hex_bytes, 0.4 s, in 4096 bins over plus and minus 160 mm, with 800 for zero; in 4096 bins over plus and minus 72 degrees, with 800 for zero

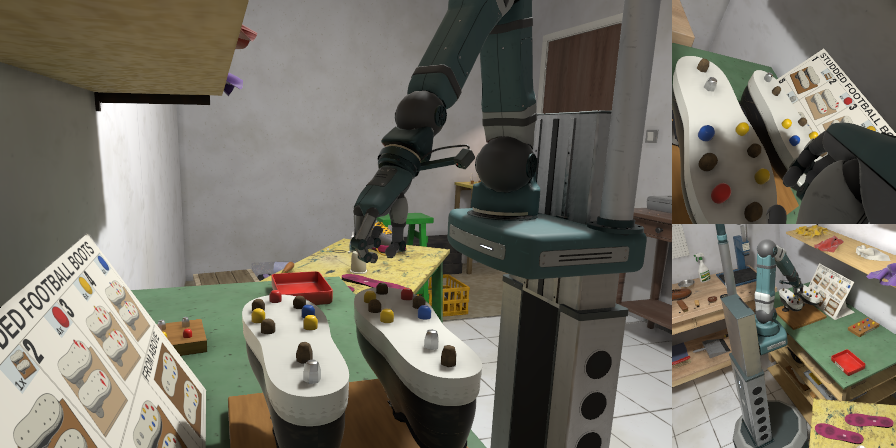R 65 184 668, 3 100 -1, -71 1 -71, 12, tips 17 28 107, 17 66 108, 6 44 74. Base. Camera 409, 0 19 98, 100 -1 0

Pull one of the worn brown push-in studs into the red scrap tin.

8007F881A7EC7E57CBDE9800800800800800800800800800800800800
